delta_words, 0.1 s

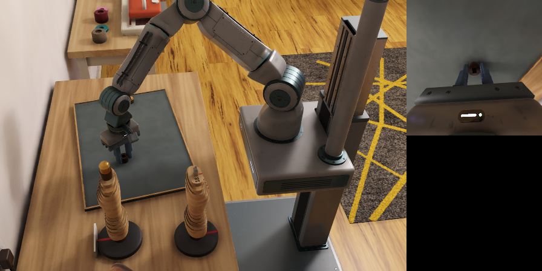R -247 988 981, 0 100 -1, -74 -1 -68, 27. Base. Camera 1014, 0 67 74, 100 -1 0

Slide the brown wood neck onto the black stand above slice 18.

R up 12 tipaway 0 close 4 B500500500
